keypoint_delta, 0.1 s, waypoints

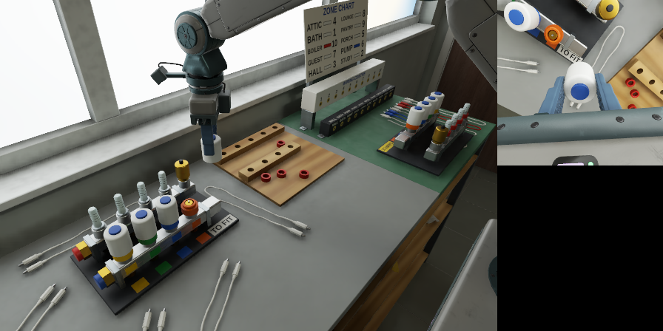R -81 349 573, 0 100 0, 4 0 100, 40. Base. Camera 571, 0 58 82, 100 0 0

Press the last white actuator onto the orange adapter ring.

R459515462501500539498501460 B500500500
